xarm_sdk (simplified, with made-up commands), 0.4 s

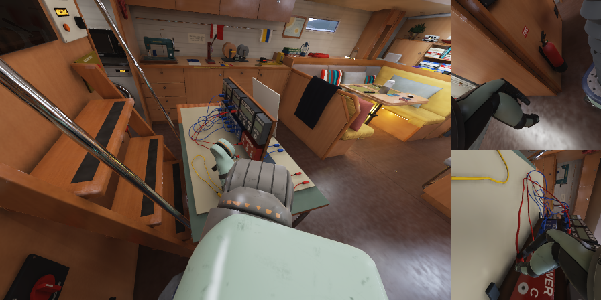R 136 -610 909, -52 -38 -76, 59 -81 0, 3, tips 10 26 105, 14 46 106, 6 38 53. L 130 339 538, 0 0 -100, -99 17 0, 13, tips 13 -21 105, 13 -57 105, 5 -37 62. Base. Head -72 40. Camera 60 -81 1416, 17 -73 -66, -95 -30 8
right.set_servo_cartesian([136.5, -610.1, 908.7, -179.8, 40.2, 36.1])
right.set_gripper_position(32)
right.move_thumb(10.2, 26.2, 104.8)
right.move_index(13.9, 46.0, 106.2)
right.move_middle(5.6, 37.7, 52.8)
left.set_servo_cartesian([129.9, 338.7, 537.7, -179.9, -0.1, -99.9])
left.set_gripper_position(135)
left.move_thumb(13.0, -21.5, 104.9)
left.move_index(12.7, -57.1, 105.4)
left.move_middle(4.8, -36.7, 62.3)
base.move(0.0, 0.0, 0.0)
head.move(-72.4, 40.3)

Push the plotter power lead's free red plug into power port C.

right.set_servo_cartesian([111.4, -620.8, 908.5, -179.6, 40.1, 36.1])
right.set_gripper_position(0)
right.move_thumb(12.0, 33.9, 102.9)
right.move_index(15.4, 37.1, 103.2)
right.move_middle(5.6, 37.7, 54.9)
left.set_servo_cartesian([130.2, 338.5, 537.8, -179.9, -0.1, -99.9])
left.move_thumb(12.6, -21.3, 104.9)
left.move_index(12.6, -56.8, 105.4)
left.move_middle(4.7, -36.8, 62.5)
base.move(0.1, 0.0, 0.0)
